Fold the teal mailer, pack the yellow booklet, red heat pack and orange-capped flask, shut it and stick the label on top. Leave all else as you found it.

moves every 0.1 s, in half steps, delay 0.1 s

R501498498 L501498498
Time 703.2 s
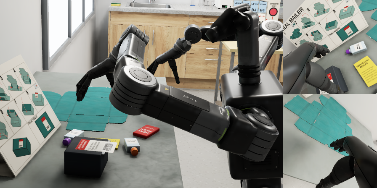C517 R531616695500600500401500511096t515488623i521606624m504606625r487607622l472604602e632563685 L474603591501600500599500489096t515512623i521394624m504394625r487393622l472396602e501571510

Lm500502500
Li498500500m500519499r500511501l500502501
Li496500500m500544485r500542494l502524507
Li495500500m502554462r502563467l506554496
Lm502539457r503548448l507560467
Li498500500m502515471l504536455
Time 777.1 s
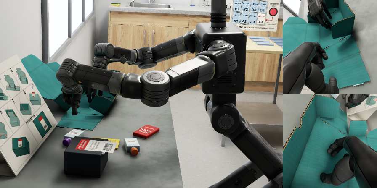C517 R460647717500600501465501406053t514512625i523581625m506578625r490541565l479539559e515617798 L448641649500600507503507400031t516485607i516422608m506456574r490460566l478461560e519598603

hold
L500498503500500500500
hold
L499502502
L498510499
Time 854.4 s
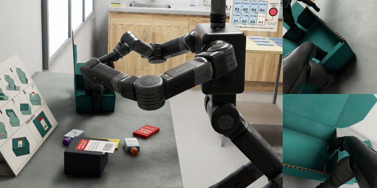C517 R463633744489598481401489501096t515485621i521607622m504610624r487610620l472607600e528616819 L464647690497600503497503400009t517473625i522451624m506447624r490457557l478459551e515603610

L501514496500500500500t500501499i500497500m500497500
Rm502499500 Lt500501500i500496501m500496501
Ri498501499 Lt500501500i500495501m500496501
Li501495502m500496502r500500501
Ri498502499 Li501494502m500495502
Li501494503
Li501493503m500495502
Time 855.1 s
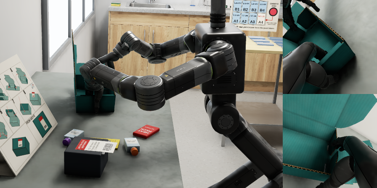C517 R463633744489598481401489501096t515485621i521609622m504610623r487610620l472607600e528616819 L464647689497600503496503400012t517474625i522449623m506445623r490456557l478459551e515603609

Lt500498500i501493503m501495503
Rm502498501 Lt500497500i501492503
Lt500497500m501495503
Li502491503r500500499
Lt500498500m500494503
Lt500498500i502490504
Lr500501499
R502500501m502497500 L502514497t500497500m500494503
R502504501 L502518497i502489503
R503508502500502500500 L501522498t500497499
R506512502500504500500i499501500 L502526497i502488504m500494503
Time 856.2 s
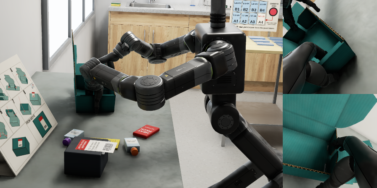C517 R464634744489598481401489501096t515485621i521609622m504610623r487610620l472607600e529616819 L464648689497600503496503400011t517473625i522449623m506444623r490456557l478459551e515603610

R509516504500504500500 L501530496r500501499
R512516504500506500500m501497501 L501532496i502487505m501493504
R513516502500508500500i498499500 L501536496t499496499i502485505
R514514500500510500500m501497501 L502538494t499495499m501492504r501502499
R514512500500510500500 L500540493t499494499i502483505
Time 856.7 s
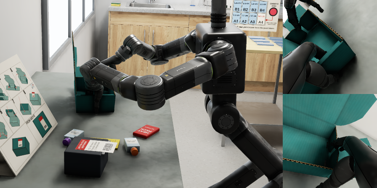C517 R467637745487598482401488506096t515485621i521609622m505609624r487610620l472607600e531618820 L464648690497600503496502400012t517474625i522450623m506445623r490456556l478459551e515604610

R517508500500510500500 Li502482505
R517506500501510498500i499500500m499499500 Lt499493499m500491504
R518504498501510498500 Li502481505r500503498
R518504496500510497500i501499500 Lt499493499
R513502495498508499500m499493501 Lt499492499i503480506m500491505
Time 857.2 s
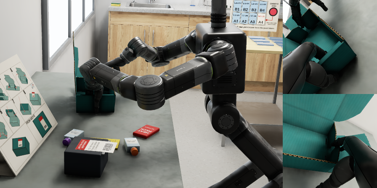C517 R471638746486597483402488515096t515485621i520609622m505614623r487610620l472607600e532620819 L464648690497600502496502400013t517474625i522449623m506444623r490456556l478459551e514603611

R508502496i501500500 Lm500490505
R505502496501502498500m498491502 Lt499491499i503479506
R502502497m499489502 Lt499490498m501490505
Lt499489498i504478506
Rm499490502 Li504477506m501490505r501502498
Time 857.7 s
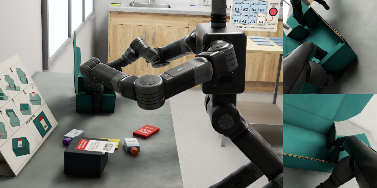C517 R472638745485597483402488517096t515485621i521609622m504612623r487610620l472607600e532621819 L464648690496600502495502400013t517475626i522450623m506444624r490457557l478459551e514603611

Rm499489502 Lt499488498
R497494498 Lt499487497i504476505
R497486498m500489502 Li504475506m500489505r500503497
R496470499500500500500m500489502 Lt498487497
R496456502 Lt498486497i504474506
R498440513 Lt498486496i504474505
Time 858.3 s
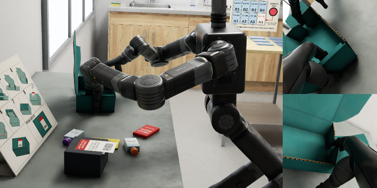C517 R472633746485597483402488517096t515485621i521609622m503602625r487610620l472607600e530619818 L464647690496600503495502400013t517474625i522449623m506444624r490457557l478459551e515603610

R500430527m501500500e493460520 Lt498485496i504473505
R504422550m501507499e508450537 Lm501490505r500501496
R508420565m500508499 Lt498485496i504473506
R509432563m500506499 Lt498484496i504473506
R505448548 Li504472506
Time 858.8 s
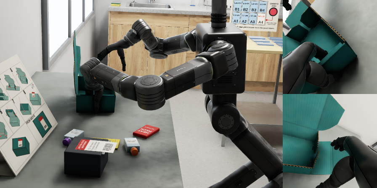C517 R474616757485597483402488517096t515485621i521609622m504608624r487610620l472607600e532608826 L464648690496600503495502400013t517474625i522448623m506443624r490457557l478459551e515603610

R500472524
R497490508 Lt498483495i504471506
R496500499
Li504470506
Lt498482495
Lm501490506
hold
R492502497 Lt498481495
Lr500502496
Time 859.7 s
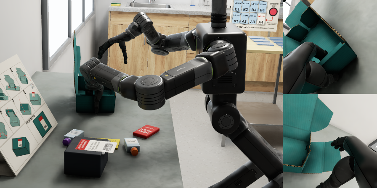C517 R475612761485597483402488517096t515485621i521609622m504609624r487610620l472607600e534606828 L464647690496600503495502400013t517474625i522448623m506443624r490457557l478459551e515603610

R492502497 Lt498480494i505470506
R494502498
hold
Li505469505r500502495
Lt498479494
Ri501499500r500495501l500500501
Rt500501501i502498501m501499501r500471501l500488505 Li505469506
Rt500502501i502498501m502498501r502439479l504452503 Lt497478493
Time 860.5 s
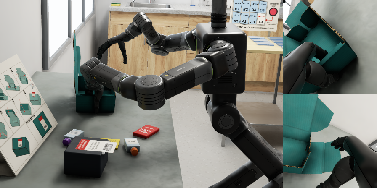C517 R474612761485597483402488517096t515485621i521608622m504609624r487608620l472608600e533606828 L464647690496600503495502400013t517474625i522448623m506443624r490457557l478459551e515603610

Rt500503501i502498501m502497501r503441453l507435478 Lm500490506
Rt500502501i501499501r500467449l506453455 Li504469505
Rr501493470l502482463
Rl500500483 Lt497477493i505468505
Rl501500495 Li505468505
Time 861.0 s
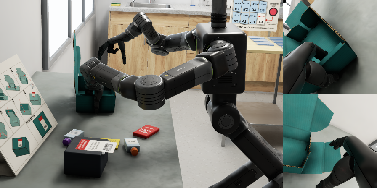C517 R474612761485597483402488517096t515487623i524607624m506606625r490540567l478539564e533606828 L464647690496600503495502400013t517474625i522448623m506443624r490457557l478459551e515603610

Rr500500499l501500496 L497506498500500500500t497487497i504488504m501499503r500504508l501502509
Rl501500498 L500520497501498498500t498493499i502496503m501502502r500504509
Rl500500499 L501526498t498495499i501501501m500504500r500502508
L503518500503498500500i500505500m500506499
L502510497500502500500t499484497i499502499m500504498l501500500
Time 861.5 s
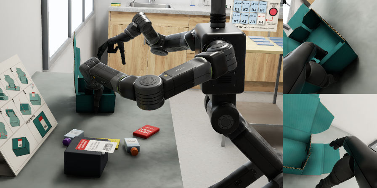C517 R474612761485597483402488517096t515488623i524606624m506606625r490540566l479539560e533606828 L464647690496600503495502400015t517475626i524446625m506446626r490458564l478461559e514604610

L502508497497504500500t500473493i498506497m499507496r500501499l501500498
L501506498497506500500t502464487i497511494m499510493r500500497
L503506502494508501500t502467487m499508495l501500497
L502504504493510500500t502469488m499506497r500500497
L503504502493510500500t501470488i498510495r500500497l501500498
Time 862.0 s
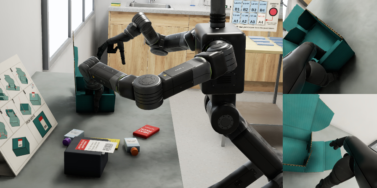C517 R473612760485598483402488517096t515488623i524606624m506606625r490540566l478539560e533606828 L464647690496600499490499400004t517469625i522449624m506453622r490458563l479460557e513603612

L503504502494510501500i498511495l500500498
L503504502497508500500r500500497l500500498
L503504500497506500500
Lm500506496r500499497l500499498
hold
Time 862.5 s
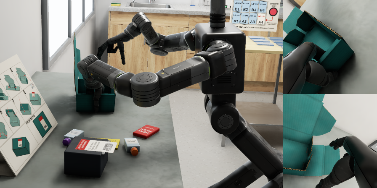C517 R474612760485597483402488517096t515488623i524606624m506606625r490540566l478539560e533606828 L464647690496600495484495401003t517469625i523448624m505452623r490457560l479460554e511602614

hold
L501508498r500500498l500499498
L501512498
L502518497t500471488i498510496
L502522497
L501524496
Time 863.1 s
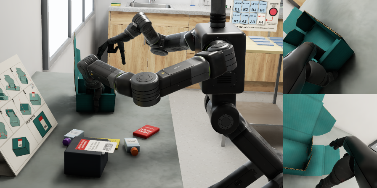C517 R474612761485597483402488517096t515488623i524606624m506606625r490540566l478539560e533606828 L464648691496600495484495401003t517469625i522449624m505453622r490456558l478459551e511602615

L501526496t501470488
L501528496
hold
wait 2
R490494486501488506500t500504501i500492501m500495500
R484486471503476512500t500510501i500486501m500489500
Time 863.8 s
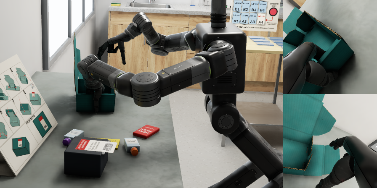C517 R474612760485597483402488517096t515488623i524606624m506606625r490540566l478539560e533606828 L464648691496600496484495401003t517470625i522449624m505453622r490456557l478459551e511602615

R472478453506462519500t500511501i500486500m500487500
R464472440507452525500t500513500i500488500m500487500
R460468432507444527500t500512500i500489500m500488500
R460468432509442529500t500512500i500494500m500489500
R461470431507446527500t500506500i500496500m500495500
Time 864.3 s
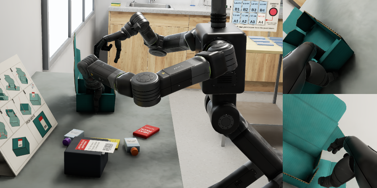C517 R467606748475595481407471480063t515507624i523583625m506586625r490540566l478539560e529607824 L464648691496600496484495401003t517470625i522449624m505453622r490456557l478459551e511602615

R459474429506452526500t500504500m500497500
R459478427505460521500t500506500i500495500m500497500r500500499l501500499
R459484424504470515500t500501500i500499500m500499500r501500500
R458490421501482508500t500506500i500497500m500497500r500500499
R458496418501490506500t500499500i500502500m500501500r500500501
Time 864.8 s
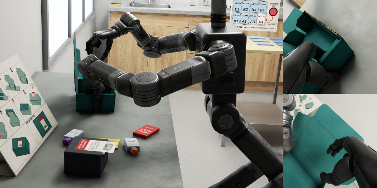C517 R457601730466591476425458448051t515514624i523579625m506580625r490540566l479539559e520607814 L464648691496600496484495401003t517470625i522449624m505453622r490456557l478459551e511602615

R456500420499496504500m500501500
R453502428498498503500i500502500
R443506449495500507500
R433510470493500510500e486508468
R426518487490502515500e497516480
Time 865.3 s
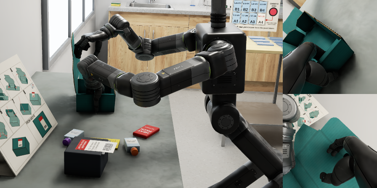C517 R445601714463589473429455446053t515513624i523581625m506581625r490540566l479539559e511608800 L464648691496600496484495401003t517470625i522449624m505453622r490456557l478459551e511602615

R427526492488500516500
R436530494488500513500
R450526494492500511500
R484510498498502503500m500501501
R518492503502502497500m500503501
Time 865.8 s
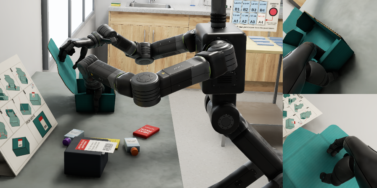C517 R430607711454582466434443450052t515513624i523581625m506579625r490540566l479539559e511613796 L464648691496600496484495401003t517470625i522449624m505453622r490456557l478459551e511602615

R547476506507500490500
R565472509509500487500
R577474516509500487500
R579482527509500487500
R564492555507500490500
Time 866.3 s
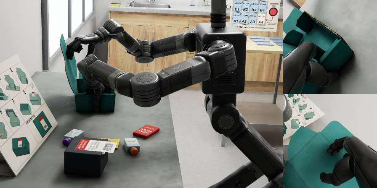C517 R444602714461587471430451448053t515513624i523581625m506582625r490540566l479539559e513609802 L464648691496600496484495401003t517470625i522449624m505453622r490456557l478459551e511602615

R543502585505500493500m500499500
R528512609503500495500
R521514618e573492594
R520516620501498496500
R518514616
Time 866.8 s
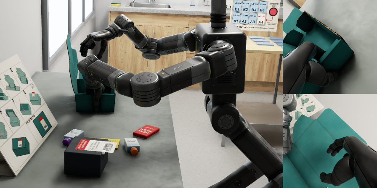C517 R453603737464590474428456447053t515513624i523581625m506581626r490540566l479539559e527608822 L464648691496600496484495401003t517470625i522449624m505453622r490456557l478459551e511602615

R515512596502500497500
R509508570
R503506537
R500502514
hold
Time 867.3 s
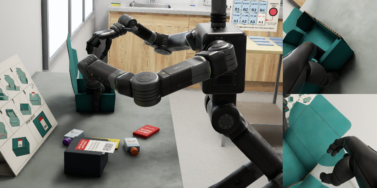C517 R457606755465590475427457446053t515513624i523581625m506581626r490540566l479539559e539606832 L464648691496600496484495401003t517470625i522449624m505453622r490456557l478459551e511602615

hold
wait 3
R500500497
hold
hold
hold
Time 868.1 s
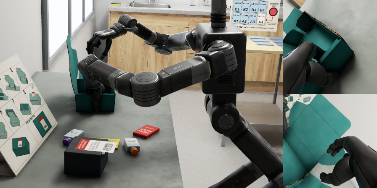C517 R457605755466591475427457446053t515513624i523581625m506581626r490540566l479539559e539606832 L464648691496600496484495401003t517470625i522449624m505453622r490456557l478459551e511602615

R497508518501488498500t500505500i500495500m500495500
R494518540501476498500
R488530568501460498500t500505500i500495500m500495500
R484538584501450498500t500504499i500498500m500497499r500500499
R480542597501444498500t499500500m500499500
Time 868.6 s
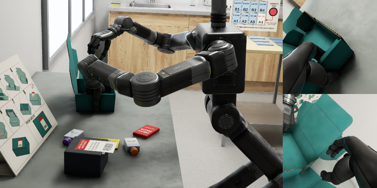C517 R456611766473591469441459430041t515519624i523575625m506575625r490540566l479539559e543605834 L464648691496600496484495401003t517470625i522449624m505453622r490456557l478459551e511602615

R481544599500440500500t500504500i500498500m500497500
R483544596500438500500t501513498i500493499m500493498r500501498l500501498
R485540590500440500500t500499500i500499500m500501500r500500501l500500501
R487534577501448498500t499495501m500503501r500500501l500500501
R488528562501458498500t499493501i500503501m500504501
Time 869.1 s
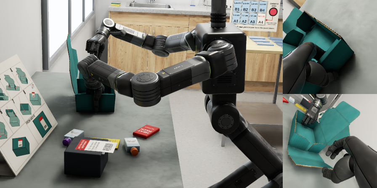C517 R453621789491591459480458411037t515522624i523573625m506573625r490540566l479539559e531606826 L464648691496600496484495401003t517470625i522449624m505453622r490456557l478459551e511602615

R492520539503472500500
R497510518503486500500i500501500
R499502504
hold
hold
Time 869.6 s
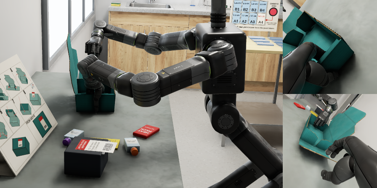C517 R452623795496591459491458409040t515520624i524574625m506574625r490540566l479539559e525603822 L464648691496600496484495401003t517470625i522449624m505453622r490456557l478459551e511602615

hold
hold
R498498496
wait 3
R500516500497500500500t500497500i500503500m500503500
R499534502492498501500t500493500i500506500m500506500
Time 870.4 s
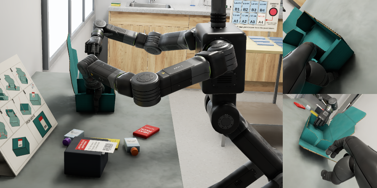C517 R452623795496591459491459409040t515520624i524575625m506575625r490540566l479539559e525603822 L464648691496600496484495401003t517470625i522449624m505453622r490456557l478459551e511602615

R498560503486498500500
R496572499483496500500
R498566486487494501500m500501500
R498542472492492501500
R501504457499492502500
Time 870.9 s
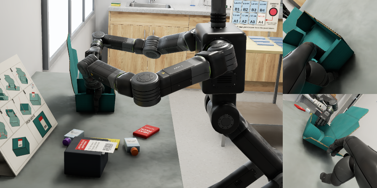C517 R452637793497586449494449414053t515513624i524580625m506580625r490540566l479539559e523609817 L464648691496600496484495401003t517470625i522450624m505453622r490456557l478459551e511602615

R502474445503492500500
R502456438506492499500e505500506
R503454434508490499500m500502500e500494503
R503456434510488500500e492488497
R502458432513486499500m500502501
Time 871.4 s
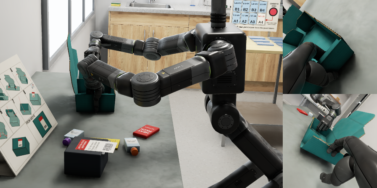C517 R453631782500587450500450413052t515513624i524580625m506580625r490540566l479539559e523609817 L464648691496600496484495401003t517470625i522450624m505453622r490456557l478459551e511602615

R500458431514484500500m501502501
R501460430519482501500
R502464428523484502500
R503470426528488503500
R505478425528492503500
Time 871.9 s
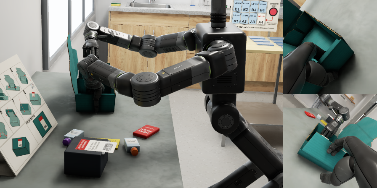C517 R454621765505594465513465407054t515513624i524580625m507582626r490540566l479539559e516604811 L464648691496600496484495401003t517470625i522450624m505453622r490456557l478459551e511602615

R506488423527494504500
R507502424519494504500
R507518429510494503500m500500499
R503538444494494498500
R501552457482492494500m500501500e501534481
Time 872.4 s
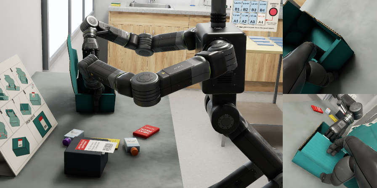C517 R455620750504598481518481404053t515513624i524580625m507581625r490540566l479539559e513603805 L464648691496600496484495401003t517470625i522449624m505453622r490456557l478459551e511602615

R498552472481492496500i500502500
R498542482487494498500i500503500
R497524490i500501500
Rm500502501
Rm500502501
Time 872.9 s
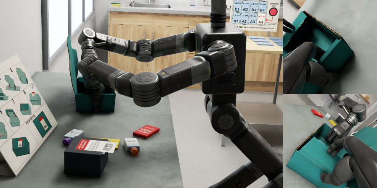C517 R455630742508595470522469408053t515513624i523581625m507581625r490540566l479539559e513609802 L464648691496600496484495401003t517470625i522449624m505453622r490456557l478459551e511602615

hold
hold
R502504501500498500500t500505500i500495500m500496500
R503508502498498499500m500495500
R507514505t501500500i500495500
R508518506498500499500t501499500i500495500m500495500
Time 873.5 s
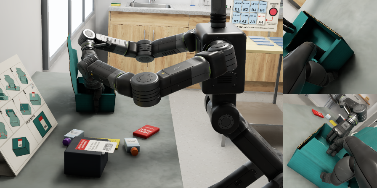C517 R456632743508595469523468408048t515515624i523577625m506579625r490540566l479539559e513610802 L464648691496600496484495401003t517470625i522449624m505453622r490456557l478459551e511602615

R510520507498500499500i500495500m500495500
R510518507498500499500t500501500i501500500m500499500
R507516505500500500500t500508499i500498499m500498499r500500499l500500499
R502512504504500501500t500509499i500497499m500497499r500500498
R500512503509500501500l500500498
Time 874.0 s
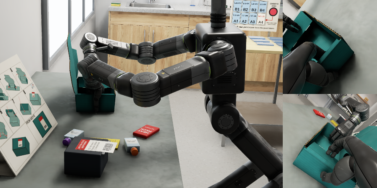C517 R458635744508595468523467408043t515517624i524574625m506575625r490540566l479539559e515613804 L464648691496600496484495401003t517470625i522450624m505453622r490456557l478459551e511602615

R499510502510500503500i500496500m500497500r500501498
R499510502509500501500t501505500i500495500m500497500
R499506502506500502500
Rt500504500i500495500m500498500
Rt500504500m500498500
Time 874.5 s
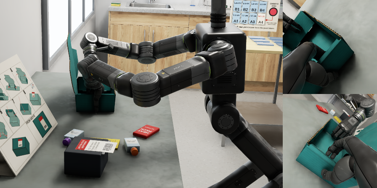C517 R458637745506597475523474406034t515522624i524571625m506571625r490541563l479539557e515612804 L464648691496600496484495401003t517470625i522449624m505453622r490456557l478459551e511602615

Rt500505500i500495500m500498500r500500499
Rm500497499l500501499
Rt500506499i499495499r500500498
Rt500507499i499493499m500496500l501501498
R498504499504500501500t500509498i499492498
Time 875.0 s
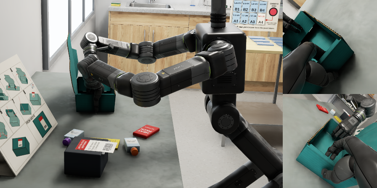C517 R458637745506597475523474406031t515523624i524569626m506568624r490541562l478540556e515612804 L464648691496600496484495401003t517470625i522450624m505453622r490456557l478459551e511602615

R498504499507500500500t501510498m500496499
R498504499510500503500t501511498i500492498m500496499
R498506499512500504500t501510498i500492498m500496499
R500508500515500503500t501511498i499492498m500496499
R500508500517500504500t501511498i499492499m500496499
